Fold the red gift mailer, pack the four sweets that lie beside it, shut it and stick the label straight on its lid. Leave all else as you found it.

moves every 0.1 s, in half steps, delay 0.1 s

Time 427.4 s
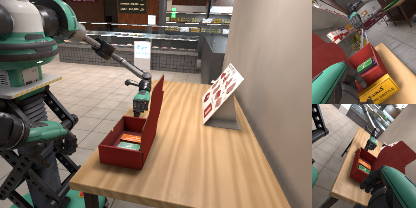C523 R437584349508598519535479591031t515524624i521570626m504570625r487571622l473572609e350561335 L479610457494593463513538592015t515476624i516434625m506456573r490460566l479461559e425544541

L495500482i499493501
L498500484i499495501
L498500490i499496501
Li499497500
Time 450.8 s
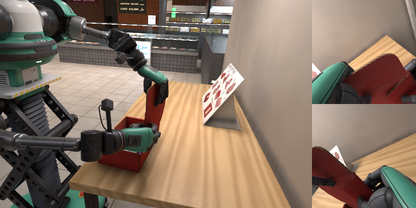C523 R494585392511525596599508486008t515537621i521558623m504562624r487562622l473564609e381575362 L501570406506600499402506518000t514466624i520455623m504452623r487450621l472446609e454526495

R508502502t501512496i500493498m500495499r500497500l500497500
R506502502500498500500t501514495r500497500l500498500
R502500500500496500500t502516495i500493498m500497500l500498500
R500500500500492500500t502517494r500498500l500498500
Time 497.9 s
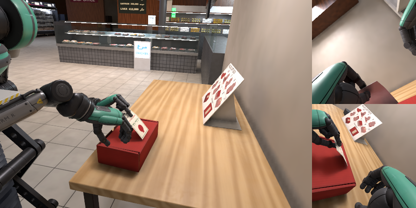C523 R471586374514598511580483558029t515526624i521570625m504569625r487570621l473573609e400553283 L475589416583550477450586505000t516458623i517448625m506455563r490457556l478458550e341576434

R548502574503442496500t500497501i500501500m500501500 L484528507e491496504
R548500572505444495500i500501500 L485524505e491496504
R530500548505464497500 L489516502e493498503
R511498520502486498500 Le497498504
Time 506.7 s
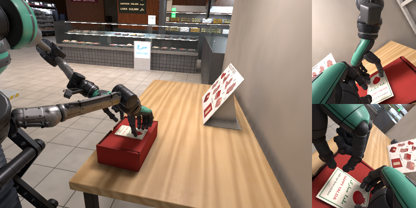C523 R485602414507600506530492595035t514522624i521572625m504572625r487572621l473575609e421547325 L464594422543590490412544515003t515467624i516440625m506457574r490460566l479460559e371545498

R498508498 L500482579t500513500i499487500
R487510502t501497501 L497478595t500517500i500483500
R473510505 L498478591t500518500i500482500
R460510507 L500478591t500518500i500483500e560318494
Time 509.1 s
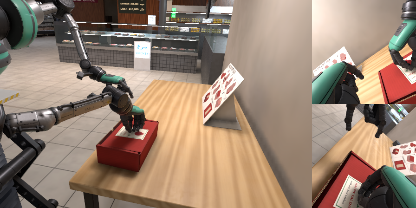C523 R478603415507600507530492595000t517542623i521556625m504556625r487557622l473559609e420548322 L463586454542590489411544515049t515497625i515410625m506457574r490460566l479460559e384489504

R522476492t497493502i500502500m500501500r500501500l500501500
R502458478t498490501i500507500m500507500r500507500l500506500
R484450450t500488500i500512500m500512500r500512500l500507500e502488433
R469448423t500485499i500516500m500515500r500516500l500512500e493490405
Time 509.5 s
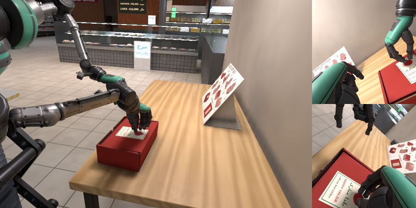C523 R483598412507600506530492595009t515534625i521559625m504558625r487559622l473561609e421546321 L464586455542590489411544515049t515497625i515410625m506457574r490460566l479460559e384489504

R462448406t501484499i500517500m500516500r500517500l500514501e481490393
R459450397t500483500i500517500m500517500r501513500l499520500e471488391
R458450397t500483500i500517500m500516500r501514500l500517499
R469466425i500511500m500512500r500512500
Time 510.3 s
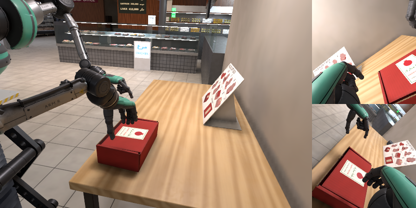C523 R472583384508599507530491595072t515503624i521590625m504590626r487591622l473590609e414542290 L463586454543590489411544515049t515497625i515410625m506457574r490460566l479460559e384489504

hold
hold
hold
hold
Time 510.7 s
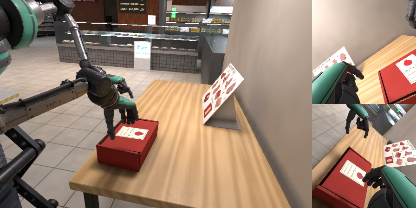C523 R472583384507600506530492595072t515503624i521590625m504590626r487591622l472593608e414542290 L463586454542590489411544515049t515497625i515410625m506457574r490460566l479460559e384489504

hold
hold
hold
hold
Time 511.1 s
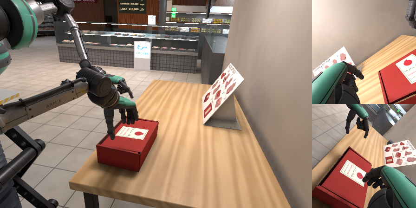C523 R472583384507600506530492595072t515503624i521590625m504590626r487591622l472593608e414542290 L463586454542590489411544515049t515497625i515410625m506457574r490460566l479460559e384489504

hold
hold
hold
hold
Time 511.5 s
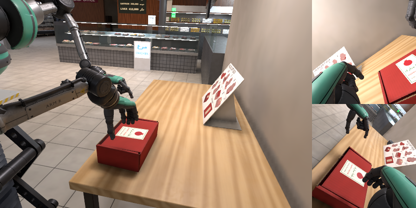C523 R472583384507600506530492595072t515503624i521590625m504590626r487591622l472593608e414542290 L463586454542590489411544515049t515497625i515410625m506457574r490460566l479460559e384489504

done
